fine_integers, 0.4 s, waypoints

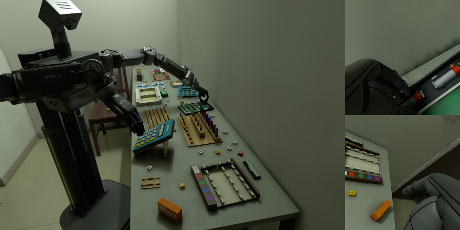R 527 -201 291, 0 0 -100, 100 0 0, 81, tips 13 -10 103, 18 89 104, 3 90 105, -11 90 102, -24 88 86. L 486 646 23, 8 -9 -99, -72 -70 0, 11, tips 13 -28 104, 20 -52 105, 5 -51 104, -9 -36 47, -19 -35 42. Base. Camera 946 -682 640, -42 79 -45, 89 44 -7
52714,-20064,29083,-22211,-22201,31,8060,1256,-1037,10329,1775,8900,10427,331,8963,10528,-1054,8991,10217,-2366,8785,8576,48569,64618,2319,28451,-11993,1749,1111,1254,-2801,10390,1967,-5234,10492,506,-5110,10367,-882,-3580,4660,-1859,-3521,4247,0,0,0

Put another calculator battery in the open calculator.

52755,-20003,29082,-22214,-22205,29,8060,1252,-1034,10330,1776,8897,10428,330,8961,10529,-1056,8989,10218,-2367,8783,8577,48698,64605,3751,28944,-12220,61,304,1241,-3315,10465,1973,-4542,10560,504,-4813,10559,-882,-3380,5560,-1759,-3321,5047,1,1,4
